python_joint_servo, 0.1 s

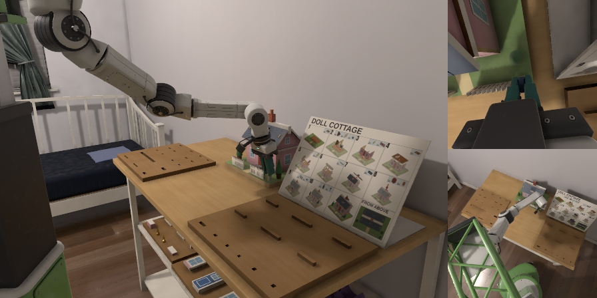R joints 37 49 62 55 -35 -72 -28, 570 -579 863, 14 -21 -97, -84 -54 0, 13. Torso joints 573. Base. Camera -625 -454 1314, 96 3 -29, 2 -100 -3
arm.servo_j([0.654, 0.859, 1.083, 0.952, -0.614, -1.251, -0.487])
arm.gripper.move(0.013)
torso.move(0.573)
base.move(0.000, 0.000, 0.000)

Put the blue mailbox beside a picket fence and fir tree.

arm.servo_j([0.653, 0.858, 1.084, 0.954, -0.613, -1.249, -0.487])
arm.gripper.move(0.028)
